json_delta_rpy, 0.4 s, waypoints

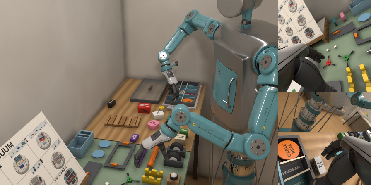R 241 -390 861, -2 0 -100, -8 100 0, 63, tips 16 8 125, 24 85 125, 7 86 125. L 523 239 907, 0 0 -100, -100 0 0, 96, tips 15 12 123, 21 -106 124, 4 -106 125. Base. Camera 758 1203 1668, -18 -89 -43, -98 21 -3

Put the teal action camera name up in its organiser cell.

{"right": {"position": {"x": 24.6, "y": 75.8, "z": 0.2}, "rotation": {"roll": 0.2, "pitch": -0.8, "yaw": 25.2}, "thumb": {"thumb_x": 0.0, "thumb_y": -0.1, "thumb_z": 0.0}, "index": {"index_x": 0.0, "index_y": 0.2, "index_z": 0.0}, "middle": {"middle_x": 0.0, "middle_y": 0.5, "middle_z": 0.0}}, "left": {"position": {"x": 0.1, "y": 0.0, "z": 0.0}}, "base": {"forward": 0.0, "left": 0.1, "turn_left": 0.0}}
